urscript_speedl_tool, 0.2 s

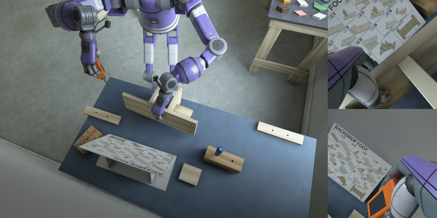R -337 750 542, 5 100 -2, -20 -1 -98, 31, tips -8 20 120, 17 63 123, 6 70 125, -15 70 122. L -109 1069 459, 2 100 -1, 53 0 85, 13, tips 15 -31 124, 21 -60 124, 6 -58 124, -12 -56 120. Base. Camera 1194, -7 91 41, 100 8 0

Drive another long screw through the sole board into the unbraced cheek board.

speedl(in_tool([0.000, 0.000, 0.000, 0.00, 0.00, 0.00]), a=5) # right
rq_move(213) # right
set_thumb([0.000, 0.000, 0.000]) # right
set_index([0.000, 0.000, 0.000]) # right
set_middle([0.000, 0.000, 0.000]) # right
set_ring([0.000, 0.000, 0.000]) # right
speedl(in_tool([0.000, 0.000, 0.000, 0.00, 0.00, 0.00]), a=5) # left
rq_move(255) # left
set_thumb([0.000, 0.000, 0.000]) # left
set_index([0.000, 0.000, 0.000]) # left
set_middle([0.000, 0.000, 0.000]) # left
set_ring([0.000, 0.000, 0.000]) # left
set_base([0.000, 0.000, 0.00])
